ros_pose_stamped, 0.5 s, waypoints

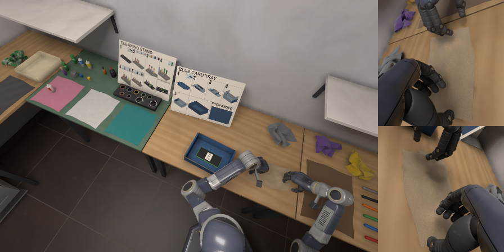R 467 -134 57, 0 0 -100, 57 82 0, 40, tips 15 19 124, 21 74 126, 4 75 125, -12 75 121, -27 78 109. L 465 50 58, 0 0 -100, -54 84 1, 39, tips 15 -21 124, 21 -75 125, 4 -75 125, -12 -75 122, -28 -77 109. Base. Camera 61 334 1004, 48 15 -86, 37 -93 5
right_pose: {position: {x: 0.4667, y: -0.1338, z: 0.0565}, orientation: {x: 0.296, y: 0.955, z: 0.001, w: 0.001}}
right_gripper: {position: 0.0401}
right_thumb: {thumb_x: 0.0154, thumb_y: 0.0193, thumb_z: 0.1244}
right_index: {index_x: 0.0209, index_y: 0.0742, index_z: 0.1255}
right_middle: {middle_x: 0.0038, middle_y: 0.0747, middle_z: 0.1253}
right_ring: {ring_x: -0.0125, ring_y: 0.0750, ring_z: 0.1215}
right_little: {little_x: -0.0273, little_y: 0.0776, little_z: 0.1092}
left_pose: {position: {x: 0.4649, y: 0.0500, z: 0.0580}, orientation: {x: 0.281, y: -0.960, z: -0.003, w: 0.002}}
left_gripper: {position: 0.0388}
left_thumb: {thumb_x: 0.0150, thumb_y: -0.0209, thumb_z: 0.1241}
left_index: {index_x: 0.0211, index_y: -0.0746, index_z: 0.1250}
left_middle: {middle_x: 0.0037, middle_y: -0.0748, middle_z: 0.1249}
left_ring: {ring_x: -0.0125, ring_y: -0.0750, ring_z: 0.1216}
left_little: {little_x: -0.0280, little_y: -0.0771, little_z: 0.1095}
base: {forward: 0.0000, left: 0.0000, turn_left: 0.000}

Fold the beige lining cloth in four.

right_pose: {position: {x: 0.4573, y: -0.1233, z: 0.0192}, orientation: {x: 0.014, y: 1.000, z: 0.004, w: -0.003}}
right_gripper: {position: 0.0399}
right_thumb: {thumb_x: 0.0152, thumb_y: 0.0190, thumb_z: 0.1244}
right_index: {index_x: 0.0209, index_y: 0.0749, index_z: 0.1255}
right_middle: {middle_x: 0.0038, middle_y: 0.0742, middle_z: 0.1253}
right_ring: {ring_x: -0.0125, ring_y: 0.0756, ring_z: 0.1214}
right_little: {little_x: -0.0274, little_y: 0.0780, little_z: 0.1092}
left_pose: {position: {x: 0.4498, y: 0.0405, z: 0.0198}, orientation: {x: 0.006, y: -1.000, z: -0.003, w: 0.004}}
left_gripper: {position: 0.0396}
left_thumb: {thumb_x: 0.0151, thumb_y: -0.0191, thumb_z: 0.1241}
left_index: {index_x: 0.0211, index_y: -0.0744, index_z: 0.1250}
left_middle: {middle_x: 0.0037, middle_y: -0.0741, middle_z: 0.1249}
left_ring: {ring_x: -0.0125, ring_y: -0.0755, ring_z: 0.1216}
left_little: {little_x: -0.0278, little_y: -0.0777, little_z: 0.1095}
base: {forward: 0.0000, left: 0.0002, turn_left: 0.000}
